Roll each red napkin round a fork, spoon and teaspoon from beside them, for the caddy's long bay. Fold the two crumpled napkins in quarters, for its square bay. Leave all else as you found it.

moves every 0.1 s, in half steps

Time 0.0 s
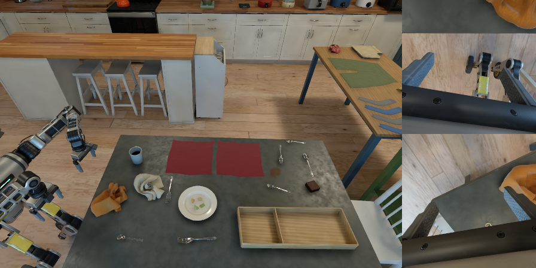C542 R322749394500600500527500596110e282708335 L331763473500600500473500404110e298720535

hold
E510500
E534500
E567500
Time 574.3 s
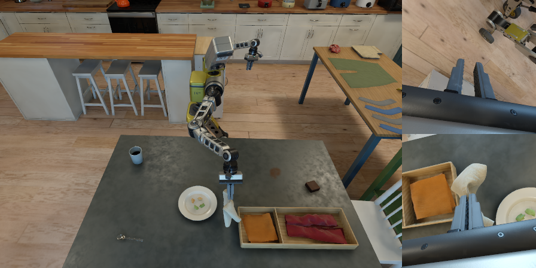C542 R530755408501582443400500499002e489718498 L595740709486598485413481455018e543711750

R473530458497504501500
R479536462
R483540467
R490534478500502500500
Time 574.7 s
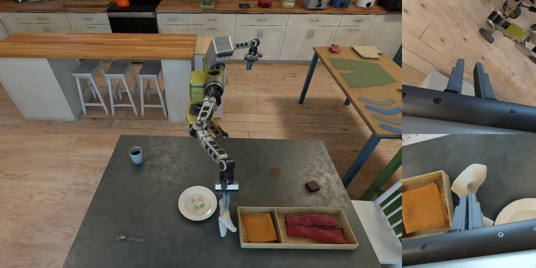C542 R526761400499582443400500500002e495718496 L595740709486598485413481455018e543711750

R495528490
R497516497
hold
hold
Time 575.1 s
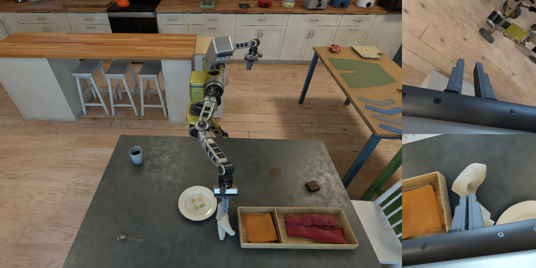C542 R524766398499582443400500501002e496718495 L595740709486598485413481455018e543711750

hold
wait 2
R497500501 B501500500
R494500500 B503500500
R492500499 B504500500
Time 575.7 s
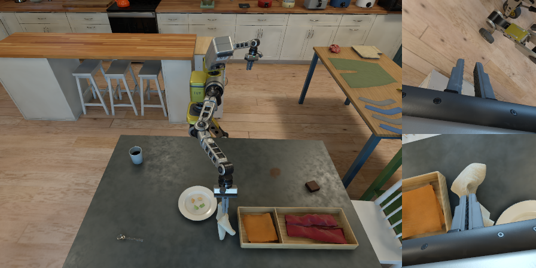C542 R524766398499582443400500501002e496718495 L595740709486598485413481455018e544711750

R489500501 B505500500
R485500501 B506500500
R483500501e491510501 B508500500
R485500501 B509500501
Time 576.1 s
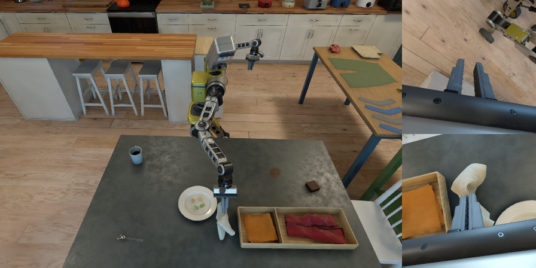C542 R524766398499582443400500501002e497719496 L598740709486598485413481455018e547711750

R483500501 B509500501
R477500501 B510500500
R475500500 B511500500
R475500500500502500500 B512500500
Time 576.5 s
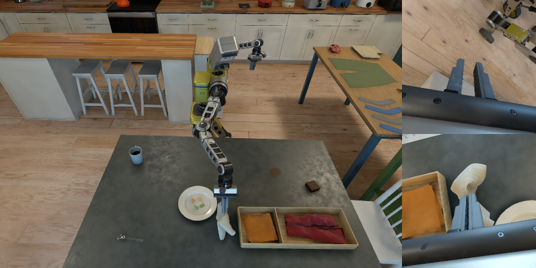C542 R524766398499582443400500501002e499720496 L602740708486598485413481455018e551711749

R474500502 B513500501
R472500502 B513500501
R470500501 B514500500
R468500502 B515500500
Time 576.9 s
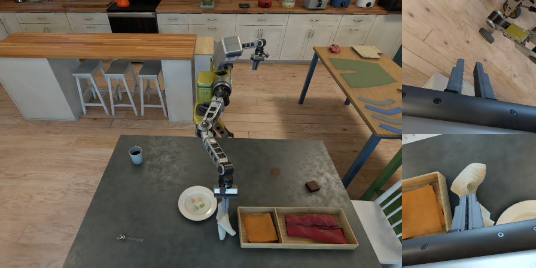C542 R524766398499582443400500502002e501720497 L608740708486598485413481455018e557711749

R468500502 B515500501
R468500502 B515500501
R464500501 B516500500
R464500501 B517500500
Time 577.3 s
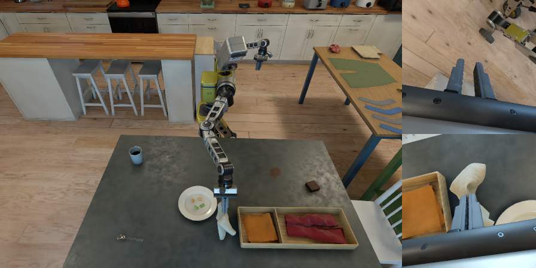C542 R524766398499582443400500502002e505720499 L615740708486598485413481455018e563711749

R466500502e487512508 B517500501
R465500504e485508508 B517500501
R463500503e485502508 B517500500
R464498501 B516500500
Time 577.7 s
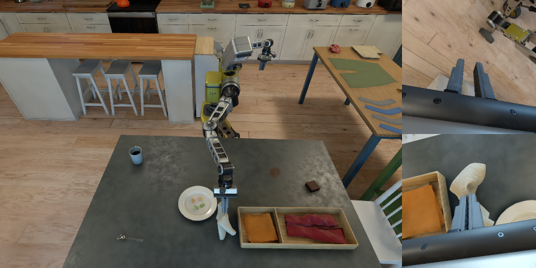C542 R524766398499582443400500501002e509722500 L621740707486598485413481455018e571711748

R464500501 B516500501
R466502502 B516500501
R468500502 B516500500
R465500503500502500500 B516500500
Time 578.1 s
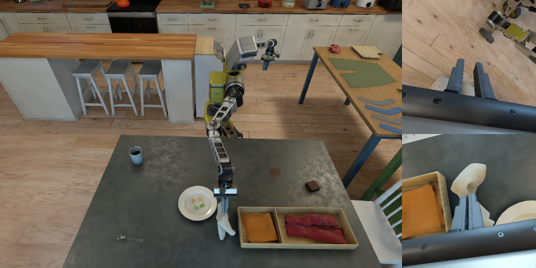C542 R524766398499582443400500501002e514722500 L629740707486598485413481455018e577711748

R465500503 B516500501
R470500501 B515500501
R472500501 B514500500
R468500502 B514500500
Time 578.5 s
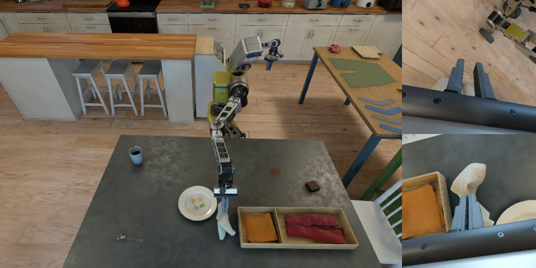C542 R524766398499582443400500502002e519722501 L636740707486598485413481454018e584711747

R470500501 B513500501
R477500501 B512500501
R477500501 B511500500
R477500501 B511500500
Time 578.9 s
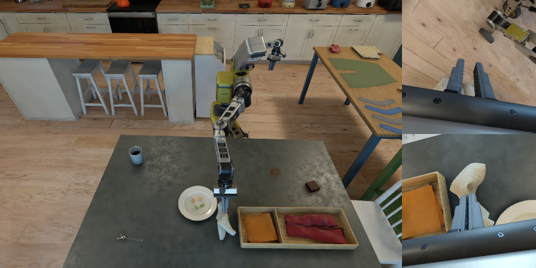C542 R524766398499582443400500502002e524722501 L641740706486598485413481454018e589711747

R479500501 B510500500
R480500502 B509500500
R483500501 B507500500
R487500500 B506500501
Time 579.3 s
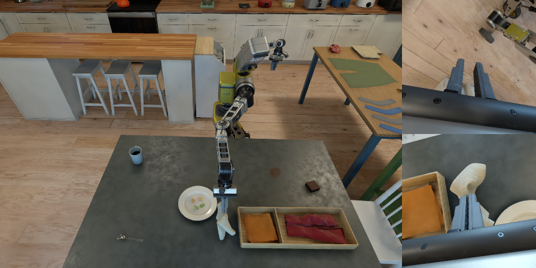C542 R523766398499582443400500502002e527722501 L645740706486598485413481454018e593711747

R489498501 B505500501
R491498501 B504500500
R494500500 B503500500
R496502501 B502500500
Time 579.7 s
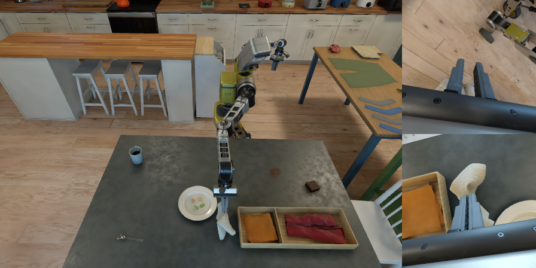C542 R524766398499582443400500502002e529722501 L647740706486598485413481454018e595711747

R498500499
hold
hold
hold
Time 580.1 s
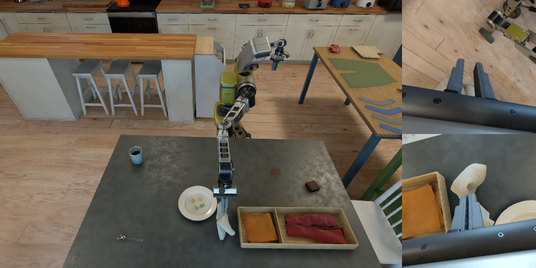C542 R524766398499582443400500502002e530722501 L647740706486598485413481454018e595711747

R500500500
hold
hold
hold
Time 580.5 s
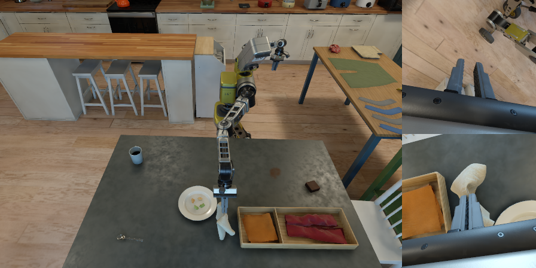C542 R524766398499582443400500502002e530722501 L647740706486598485413481454018e595711747

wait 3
R509504499
R517508499
R528510499
R534514499
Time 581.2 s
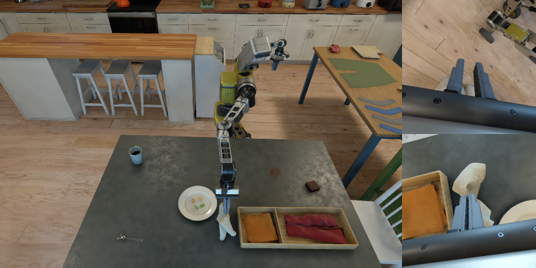C542 R527768397499582443400500502002e530722501 L647740706486598485413481454018e595711747

R539516498502500501500
R539516498
R539516498
R539518498501500498500
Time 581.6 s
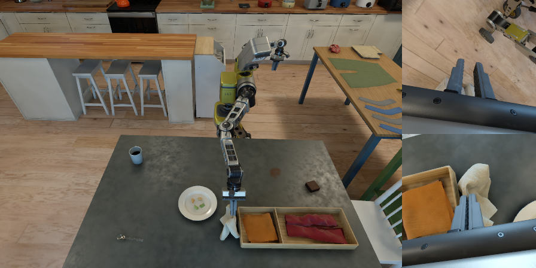C542 R536771397499582443400500502002e532723500 L647740706486598485413481454018e595711747

R539518498503500499500
R539518498
R539518498
R536518499
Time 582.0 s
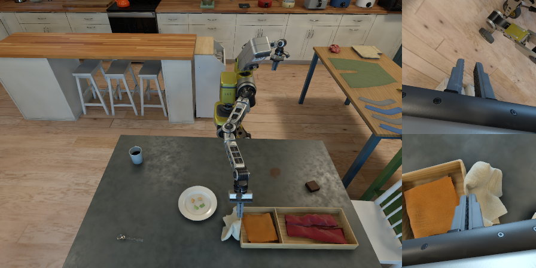C542 R544776396499583444400500502002e535724498 L647740706486598485413481454018e595711747

R536518499
R536520499502500501500
R536520499e522512490
R539518498503500499500
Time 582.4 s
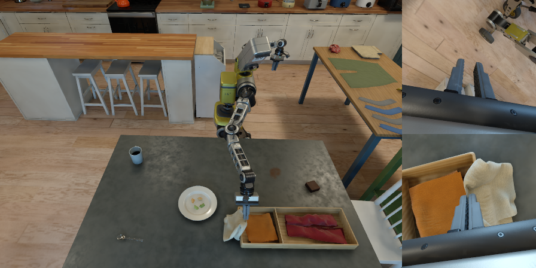C542 R551779396499583445400500502002e539726497 L647740706486598485413481454018e595711747

R538518500
R536518499
R536518499
R536518499
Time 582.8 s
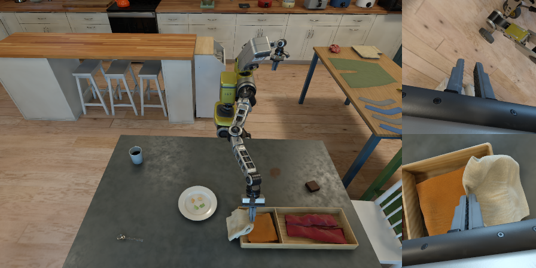C542 R560784396499584446400500502002e544727495 L647740706486598485413481454018e595711747

R532514500
R521508499
R511504499
hold
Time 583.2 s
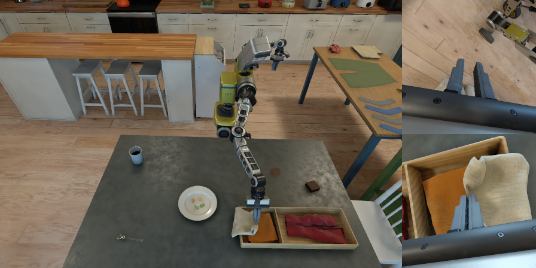C542 R565786395499584446400500502002e547727494 L647740706486598485413481454018e595711747

hold
hold
hold
hold
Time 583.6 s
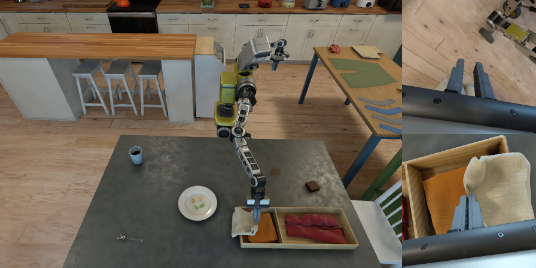C542 R565786395499584446400500501002e547727494 L647740706486598485413481454018e595711747

hold
hold
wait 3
R506504500
R513508500
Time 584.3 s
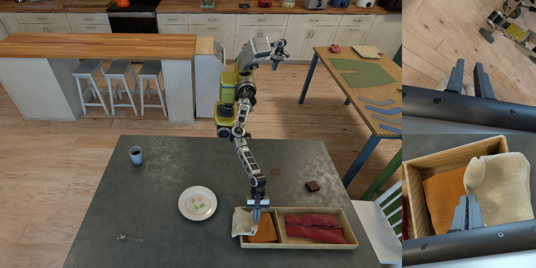C542 R566787396499584446400500502002e547727494 L647740706486598485413481454018e595711747

R521510499
R525514500
R527516501
R527518501
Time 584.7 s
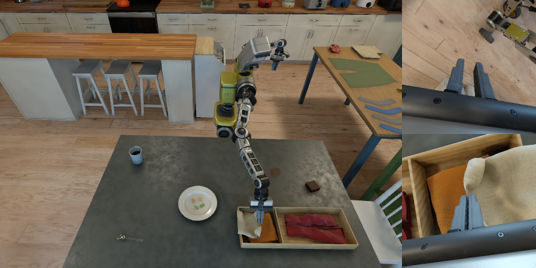C542 R571790395499584445400500502002e551727493 L647740706486598485413481454018e595711747

R525518500
R523518499
R519516500500498500500
R513512500
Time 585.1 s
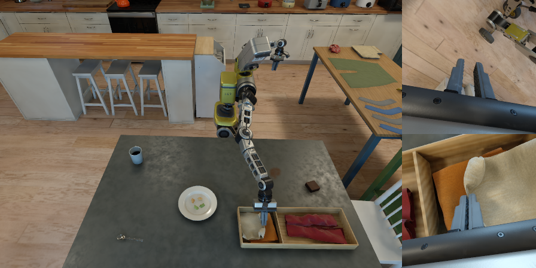C542 R576794395499584446400500501002e556728492 L647740706486598485413481454018e595711747

R506506500500500500500
hold
R500500500
hold
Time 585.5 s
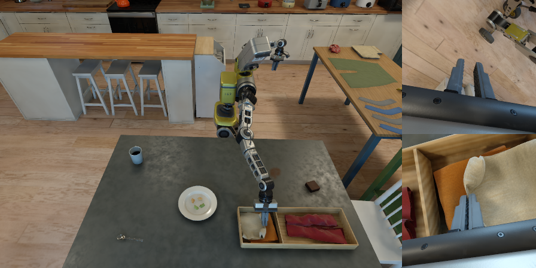C542 R577794395500584445400500501002e557728491 L647740706486598485413481454018e595711747

hold
R504502501
R512502502
R515502501
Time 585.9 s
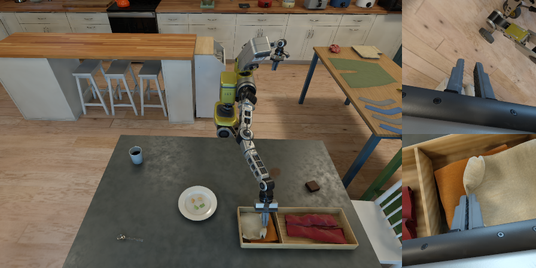C542 R578795395500584445400500501002e557729492 L647740706486598485413481454018e595711747

R513502500
R506502500
hold
hold
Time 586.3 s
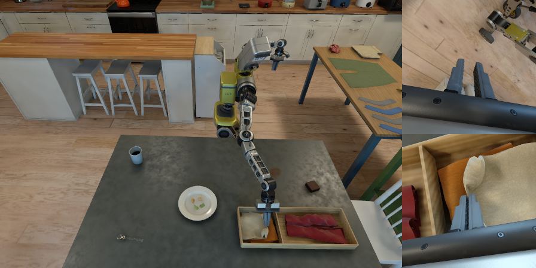C542 R580795395499584446400500501002e558732492 L647740706486598485413481454018e595711747

R502500501500502500514
hold
R500500500500500500500
hold
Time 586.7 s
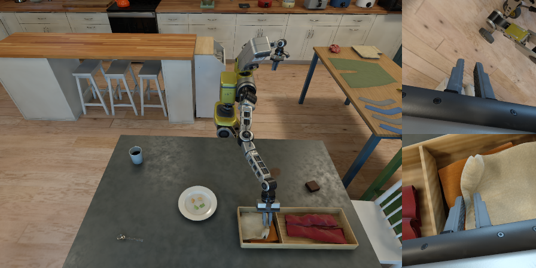C542 R580795395499584446400500502016e558732492 L647740706486598485413481454018e595711747

hold
hold
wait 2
R508500501
R515502499498500499500
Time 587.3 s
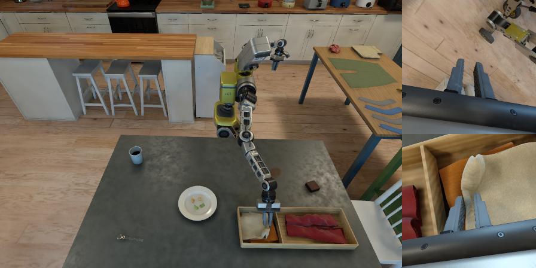C542 R581795395499584445400500501016e558733492 L647740706486598485413481454018e595711747

R519502500
R518502502497500501500
R518500502
R516500501498500499500
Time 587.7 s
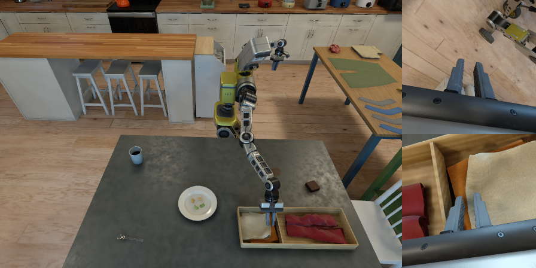C542 R585795396499583444400500501016e560736493 L647740706486598485413481454018e595711747

R516500501498500499500
R516500501
R510498501498500499500
hold
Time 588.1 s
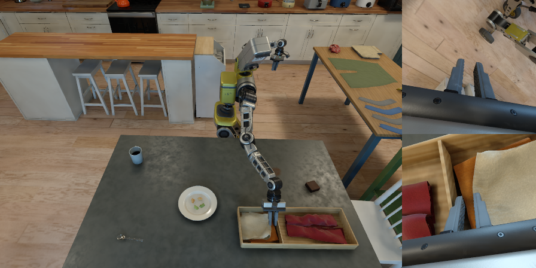C542 R587795396499582443400500502016e562738493 L647740706486598485413481454018e595711747

hold
hold
R499490502
R499476504
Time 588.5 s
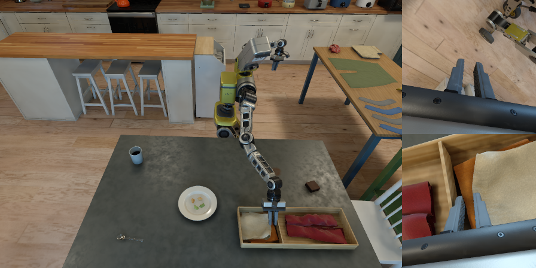C542 R587794396499582443400500502016e560738493 L647740706486598485413481454018e595711747

R499460508
R498450514
R492448516497498501500
R486450518
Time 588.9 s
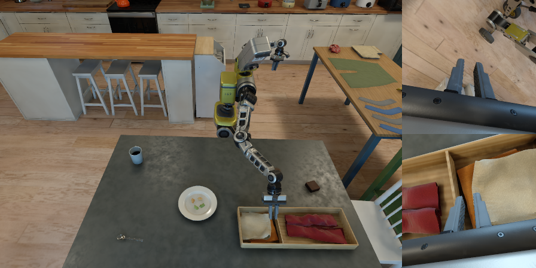C542 R586783399499581442400500501016e553736494 L647740706486598485413481454018e595711747

R481452519498500499500e465510511
R480454523498502499500e466514514
R475458523497500501500e465512516
R471460524496500501500
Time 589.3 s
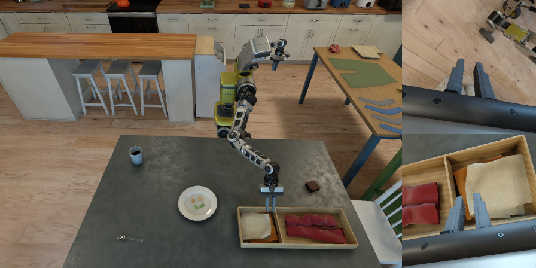C542 R581772404499580440400500501016e545738497 L647740706486598485413481454018e595711747

R468464527
R466468527497500501500
R472476522497500501500
R480484517
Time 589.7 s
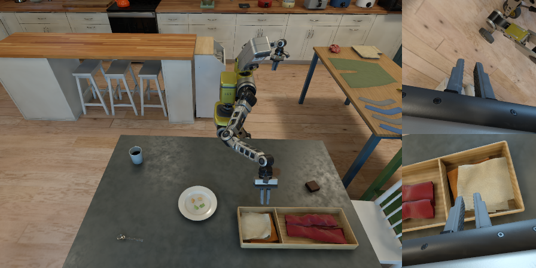C542 R575766410499579438400499501016e537740502 L647740706486598485413481454018e595711747

R489492507
R497500501500500500500
hold
hold
R500498500
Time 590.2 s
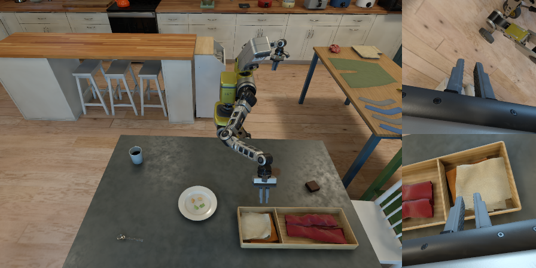C542 R574765410499579438400499501016e536740502 L647740706486598485413481454018e595711747

Re502508501 L500504500
Re503514499 L500512500e500512500
Re503516497 L500520500e500520500
Re504518495 L500524500e500526500
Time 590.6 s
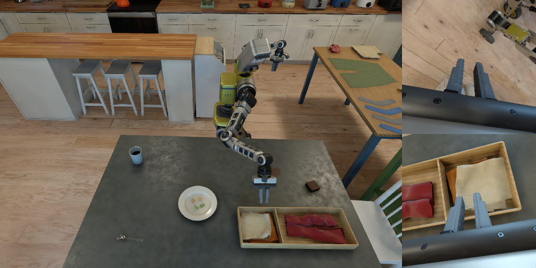C542 R574765410499579438400500501016e536743502 L647742706487598485413481454018e595714747

R500498500e504520495 L500530500e500532500
Re504524493 L500534500e500536500
Re504526493 L500538500e500538500
Re507526492 L500538500e500540500
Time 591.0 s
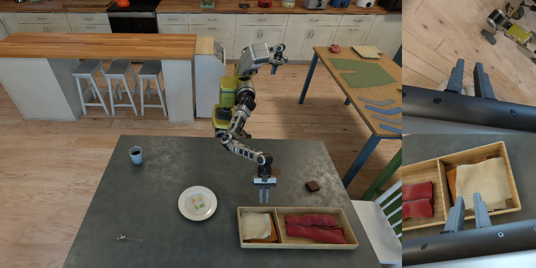C542 R574765410499579438400500501016e537748501 L647750706487598485413481454018e595721747

Re507524492 L500536500e500538500
R500500500e506522494 L500534500e500534500
Re506520494 L500528500e500530500
Re506516496 L500524500e500522500
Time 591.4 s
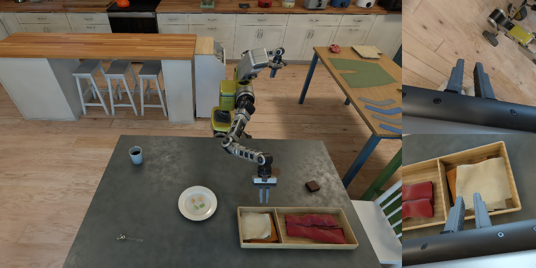C542 R574765411499579438400500501016e539753499 L647757706486598485413481454018e595729747

R500502500 L500516500e500516500
L500508500e500508500
hold
hold
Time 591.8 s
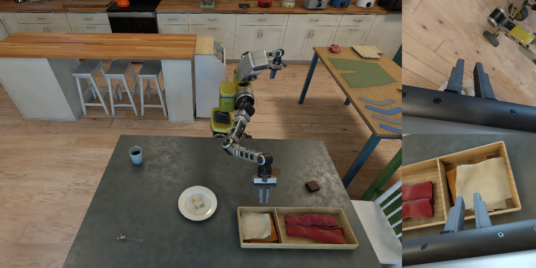C542 R574765411499579438400499501016e539754498 L647760706486598485413481454018e595731747

hold
R502508488496498499491
R504514474494496500500
R506522458492494499500
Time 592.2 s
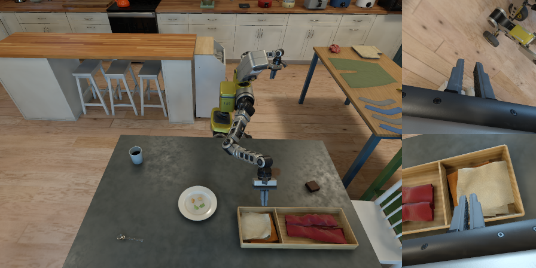C542 R574767407500577436400500499005e539754498 L647760706486598485413481454018e595731747

R507528446490492499500
R508532444490494499500
R510532444490494499500
R512534445492494499500e532492487
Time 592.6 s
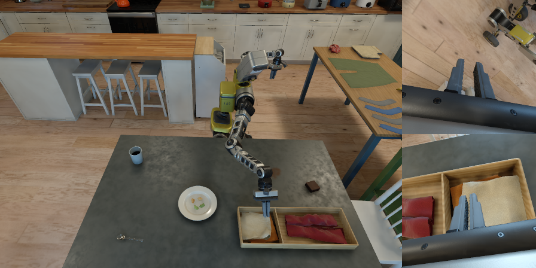C542 R576775394504572431400500494005e543752496 L647760706486598485413481454018e595731747

R512536445492494499500e539492485
R513540447492494499500e540488488
R511540453492494499500e542488487
R509534465492494497500
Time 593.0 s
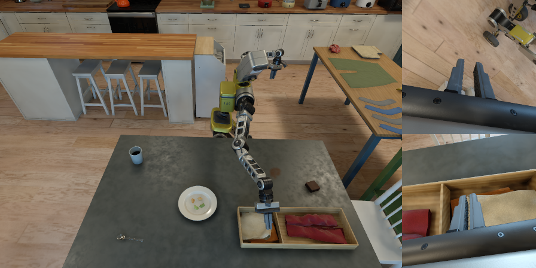C542 R578783383507568427401500490005e553750493 L647760706486598485413481454018e595731747

R508526477494496498500
R504514489
hold
hold
hold
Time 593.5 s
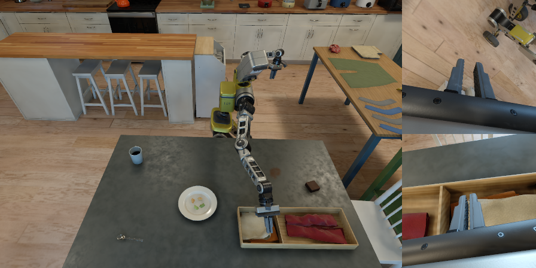C542 R579786381509567426401501489005e556749492 L647760706486598485413481454018e595731747

R500506500
R500510500
R503512499
R503512499
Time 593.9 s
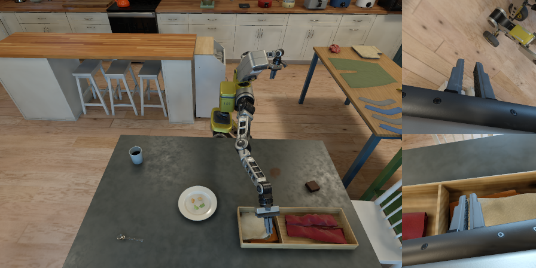C542 R579788381509567426401500489005e557749492 L647760706486598485413481454018e595731747

R503510499
R503510499
R503510499
R503512499
